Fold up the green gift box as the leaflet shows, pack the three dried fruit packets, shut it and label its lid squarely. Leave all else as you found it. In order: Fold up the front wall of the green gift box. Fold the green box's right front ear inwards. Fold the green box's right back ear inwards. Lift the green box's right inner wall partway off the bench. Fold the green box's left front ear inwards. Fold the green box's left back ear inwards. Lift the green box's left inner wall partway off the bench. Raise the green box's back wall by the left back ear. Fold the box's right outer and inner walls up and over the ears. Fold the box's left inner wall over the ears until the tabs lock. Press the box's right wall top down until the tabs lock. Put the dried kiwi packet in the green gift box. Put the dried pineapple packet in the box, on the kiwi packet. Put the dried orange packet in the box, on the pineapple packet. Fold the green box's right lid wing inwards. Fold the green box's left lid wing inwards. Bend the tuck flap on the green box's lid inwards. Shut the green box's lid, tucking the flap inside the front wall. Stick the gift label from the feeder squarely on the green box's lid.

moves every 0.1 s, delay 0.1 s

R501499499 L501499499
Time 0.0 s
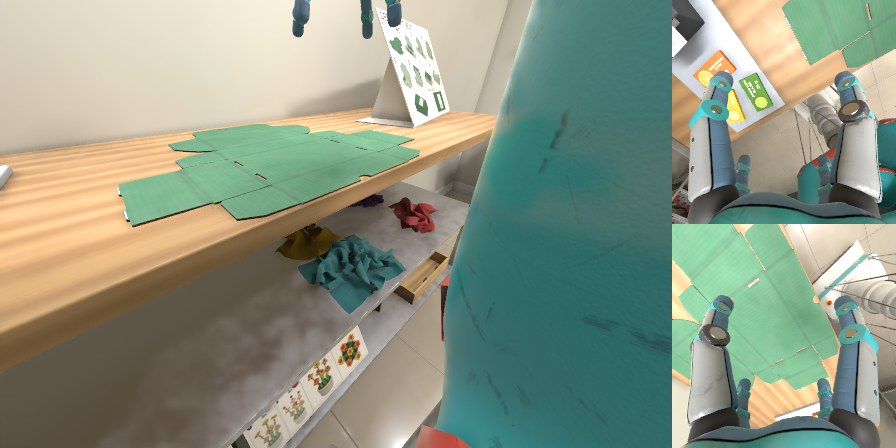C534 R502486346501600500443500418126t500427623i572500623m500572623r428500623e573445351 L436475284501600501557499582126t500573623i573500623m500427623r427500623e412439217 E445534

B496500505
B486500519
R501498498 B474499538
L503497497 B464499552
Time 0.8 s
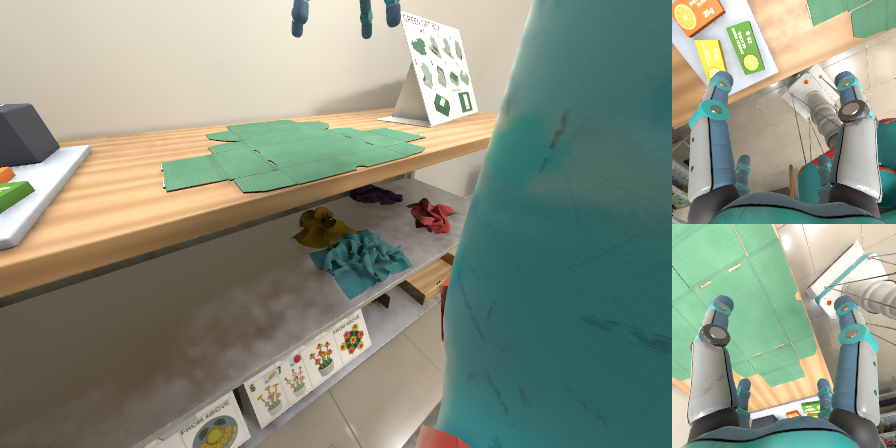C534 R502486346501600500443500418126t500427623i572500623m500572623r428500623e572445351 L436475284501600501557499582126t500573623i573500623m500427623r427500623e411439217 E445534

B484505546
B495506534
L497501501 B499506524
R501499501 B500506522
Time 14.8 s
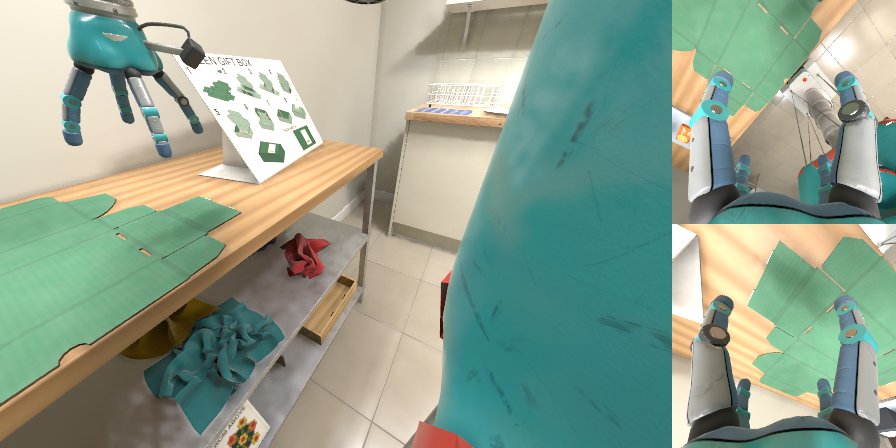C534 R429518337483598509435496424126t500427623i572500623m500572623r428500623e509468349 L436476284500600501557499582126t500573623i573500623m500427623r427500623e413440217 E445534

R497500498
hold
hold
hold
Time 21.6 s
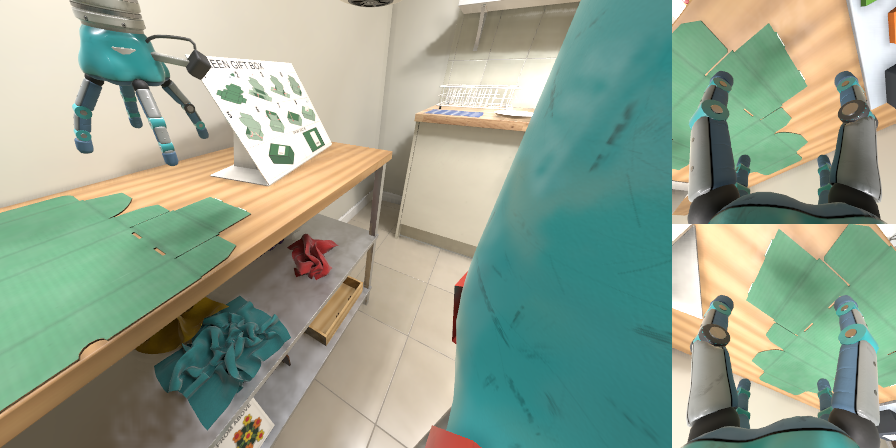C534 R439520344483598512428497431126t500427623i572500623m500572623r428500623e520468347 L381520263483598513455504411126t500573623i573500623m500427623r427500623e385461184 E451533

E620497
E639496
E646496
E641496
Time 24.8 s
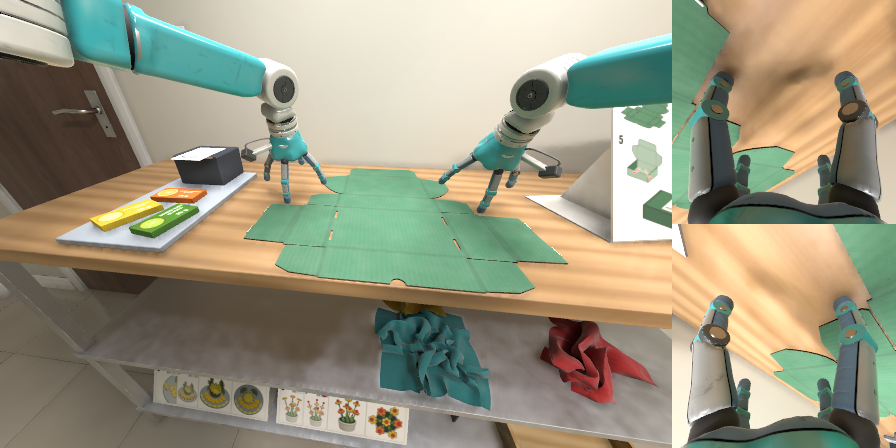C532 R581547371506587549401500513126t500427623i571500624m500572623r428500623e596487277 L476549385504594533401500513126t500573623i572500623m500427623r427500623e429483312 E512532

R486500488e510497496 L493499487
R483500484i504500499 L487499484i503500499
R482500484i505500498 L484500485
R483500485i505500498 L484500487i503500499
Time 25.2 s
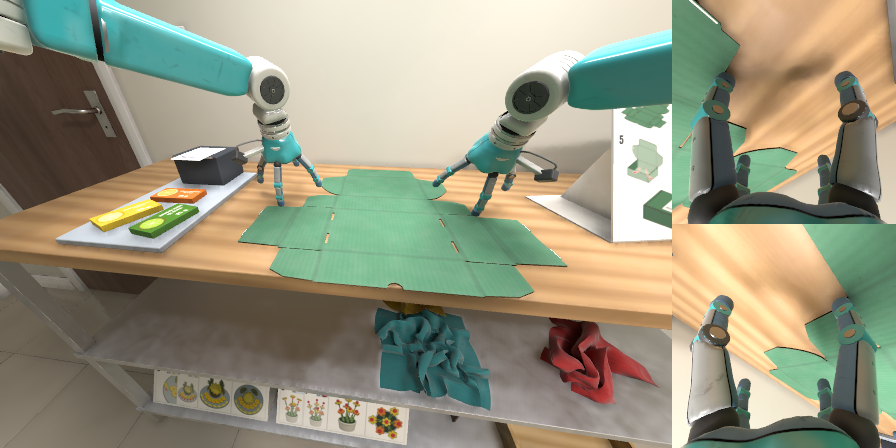C532 R574547366507587550401500513126t500427623i571500624m500572623r428500623e600486275 L472549379504594534401500513126t500573623i571500624m500427623r427500623e419480312 E512532

R484501486i505500498 L484500488i503500499
R486498487i506500498 L485498489500500500500
R492486492499501501500 L491486493
R498474496498503502500i504500498 L499474497500499499500i502500499
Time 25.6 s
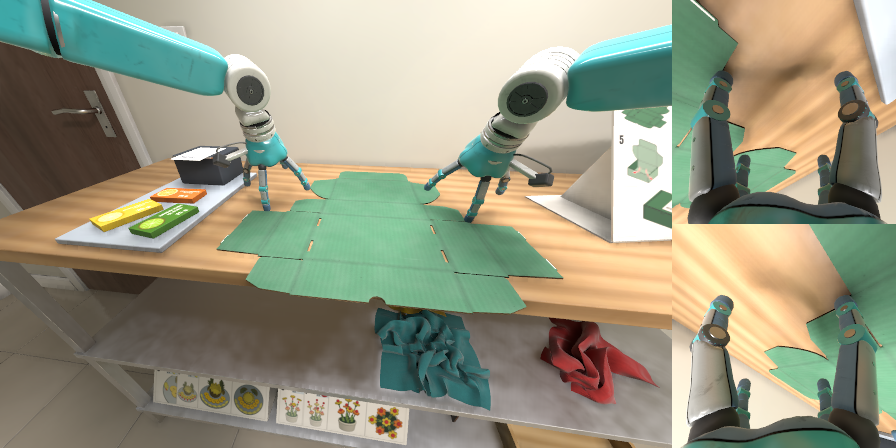C532 R569545361507587549401500514126t500427623i575500623m500572623r428500623e602485274 L466547375504594533401500513126t500573623i574500623m500427623r427500623e411477310 E512532

R494472488495508505500i499500500 L505474489499496498500i499500500
R486477476491514508500i497500501 L506481476498492498500
R478478466487520510500 L507485463497489497500
R474478459484524511500e498487503 L510485455496487496500e487488496
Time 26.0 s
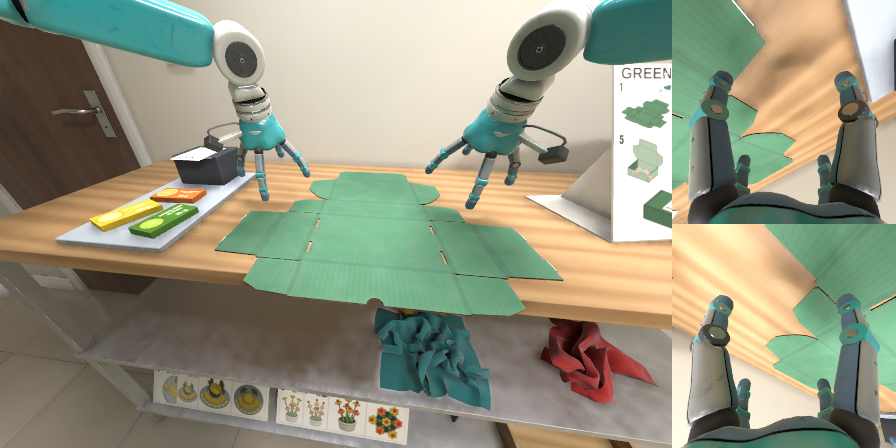C532 R563535352505593536406492534126t500427623i574500623m500572623r428500623e603480274 L468539365504595531400503502126t500573623i573500623m500427623r427500623e407472309 E512532

R472478456483526510500 L511485451496485496500e490489497
R472478456482527509500 L511485450496485496500e491489497
R472478456481527507500 L511486450495485496500
R474479459483525505500 L511484451495485496500
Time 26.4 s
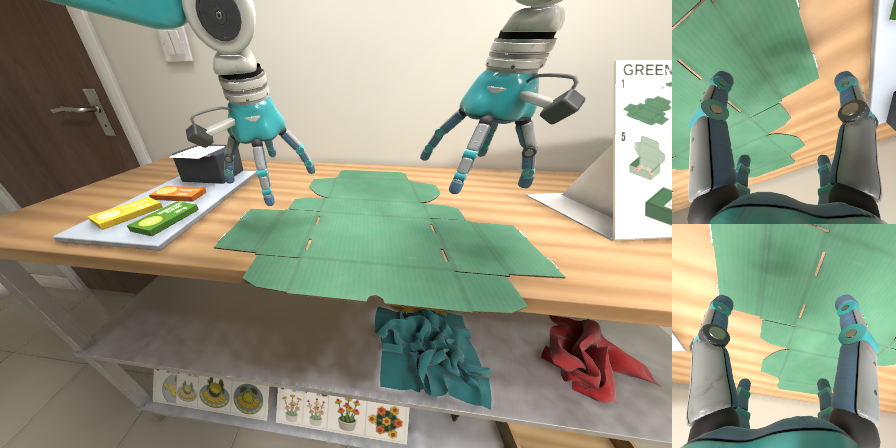C532 R551525333502600510429494570126t500427623i573500623m500572623r428500623e601475276 L473531344503596527402509480126t500573623i573500623m500427623r427500623e403466308 E512532

R484487474489516502500 L511485451496485496500
R494495490 L511485451496485497500
L511485450495484497500
L511485450495484497500
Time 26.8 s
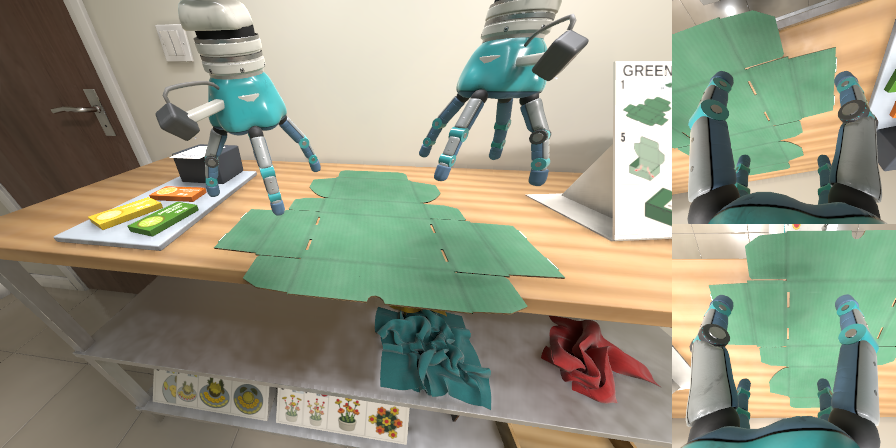C532 R547522326501600500439500579126t500427623i573500623m500572623r428500623e599474277 L477525322503598521410512457126t500573623i573500623m500427623r427500623e404464308 E512532

L511486450496485497500
L510487453496486498500
L506491471498491499500
hold
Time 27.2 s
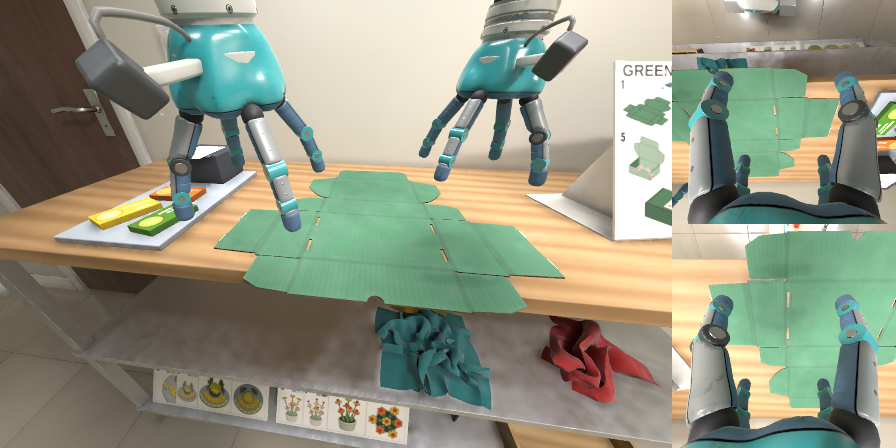C532 R547522326500600500439500579126t500427623i573500623m500572623r428500623e599474277 L481521304502598518420512441126t500573623i573500623m500427623r427500623e409463310 E512532

hold
hold
hold
hold
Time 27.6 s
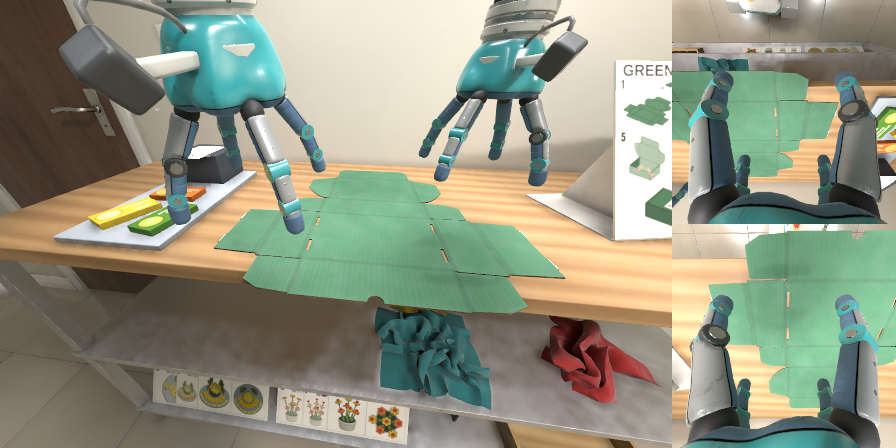C532 R547522326500600500439500579126t500427623i573500623m500572623r428500623e599474277 L481521304502598517420512441126t500573623i573500623m500427623r427500623e409463310 E512532

R494503503500490501500t500509500i491500500m500492500r508500500 L506504496505500499500t500492500i491500500m500509500r509500500
R490508506500480501500t500512500i487500500m500488500r512500500 L512509493510500499500t500488500i488500500m500512500r512500500
R489511507500476500500t500511500i489500500m500489500r511500500e488502504 L514511492512500499500t500489500i489500500m500511500r511500500
R488510507501475499500t500508499i489500499m500490499r510500499 L513511493512500498500t500492499i489500499m500510499r510500499
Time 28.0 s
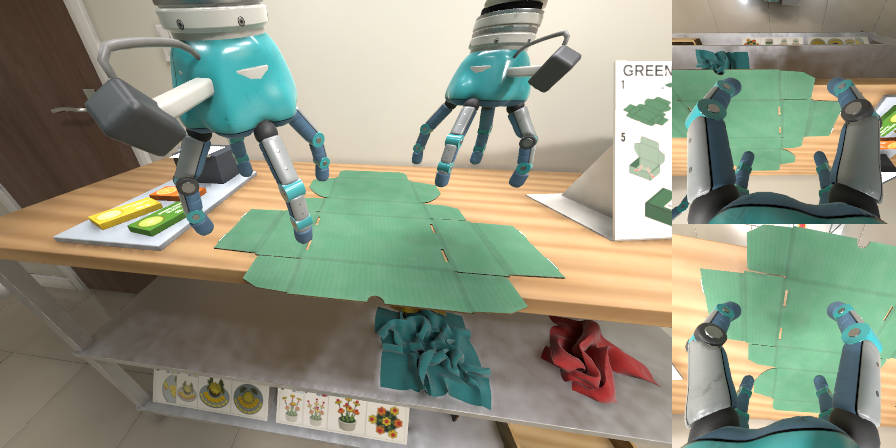C532 R544526328500600500422500563109t500439623i561500623m500561624r439500624e596476278 L485525302503596529421520442109t500562623i561500623m500439624r439500624e416465311 E512532

R487509507501475500500t500506500i489500500m500490500r510500500 L512512492512500498500t500494500i489500500m500511500r511500500
R488510507500476500500t500505500i488500500m500489500r511500500 L513512492512500498500t500495500i488500500m500511500r511500500
R489510508500476500500t500506500i488500500m500488500r512500500 L514511493513500499500t500494500i488500500m500512500r512500500
R488510507501476500500t500507500i488500500m500489500r511500500 L513511493513500499500t500493500i488500500m500512500r512500500
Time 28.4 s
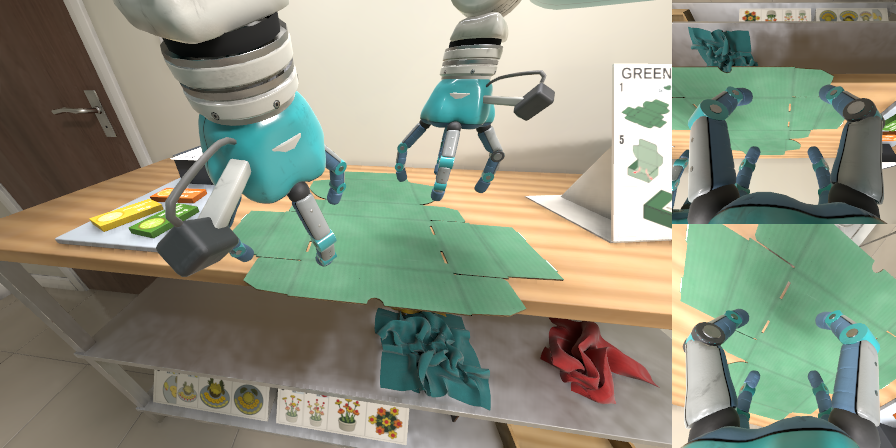C532 R538531332500600499404500530089t500446623i548500623m500549623r451500623e589478280 L491531300506589546422532447089t500554623i548500623m500451623r451500623e427470313 E512532

R488510507501476500500t500508500i489500500m500489500r511500500 L513511492512500498500t500492500i489500500m500512500r512500500
R488510507501475500500t500508500i495500500m500495500r505500500 L513511492512501498500t500492500i495500500m500505500r505500500e533510497
R488509507501475500500t500508500i496500500m500495500r505500500 L513512493512500499500t500492500i496500500m500505500r505500500e535503497
R489509507500476500500t500509500 L513511493512500499500t500490500e537500495
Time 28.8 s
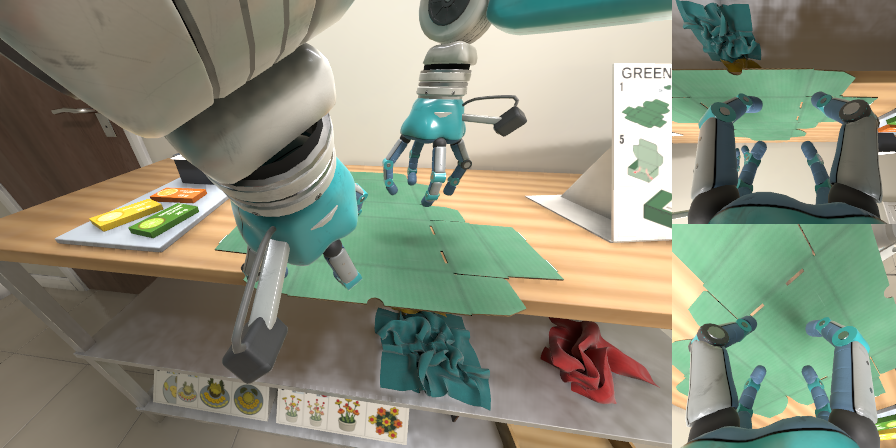C532 R534536335500600500400500497072t500455623i539500623m500540623r460500623e584479281 L496535298508580560422542453071t500545623i539500623m500461623r461500623e438474313 E512532

R489509507500477500500t500505499i489500498m500489498r511500498 L510508494509500498500t500495499i489500498m500511498r511500498e527502495
R489509506501479499500t500502500i499500500m500498500r502500500 L504504497504500499500t500498500i499500500m500501500r501500500e512503497
R493505503501487499500t500506499i492500498m500492498r508500498 Lt500498500
Rt500502501i504500501m500503501r497500501
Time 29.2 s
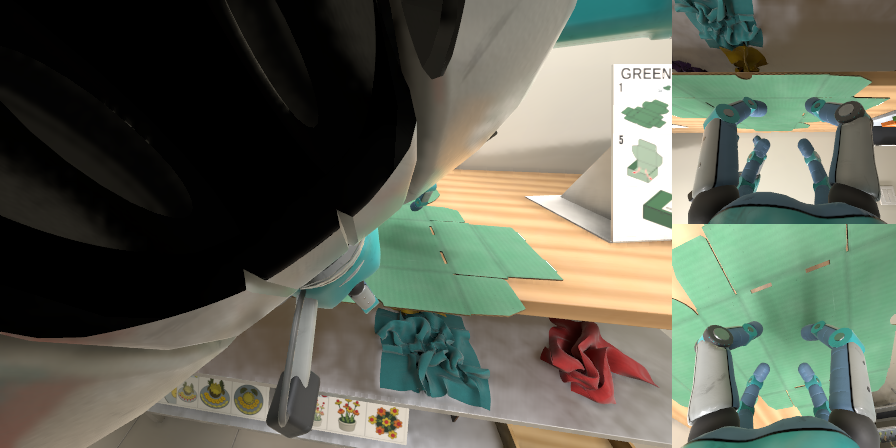C532 R529540338500600500407500464058t500462623i533500623m500533623r467500623e575481283 L500539297509573568423548458059t500538623i535500623m500465623r465500623e449475311 E512532

Rt500501500
L500499498
R498500500500499500500i502500500m500502500r498500500 L499500498501500500500
R492504502500493500500 L498505498504501499500e509497498
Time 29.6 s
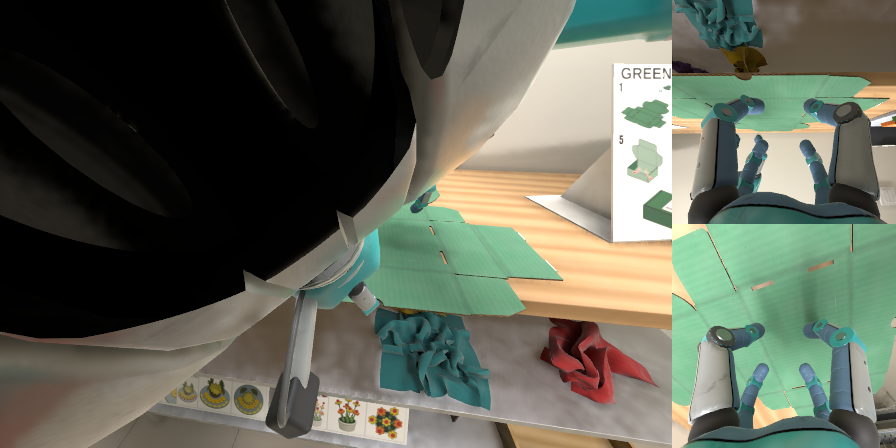C532 R529541338500600500407500463059t500464623i537500623m500536623r464500623e575481283 L500539296509573568423548458059t500537623i537500623m500464623r464500623e449475311 E512532

R485508504500488500500 L496511497506501499500e516496496
R482509505501486500500 L495514497507500499500e520499494
R483510505501487500500 L495515498506500499500e520500493
R487511504500489500500 L497515499504500500500e514504495
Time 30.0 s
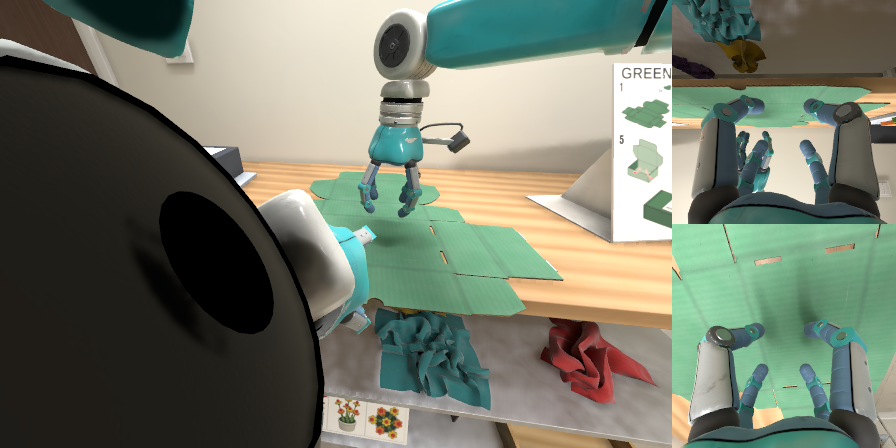C532 R522545341500600500416500446060t500463623i537500623m500536623r464500623e565483283 L498545296510566574424553463059t500537623i537500623m500464623r464500623e457474308 E512532

R490511503500492500500 L498514500503500500500e508510496
R493511502501495500500 L498514501
R497511500 L500514501
R499511499 L500515501
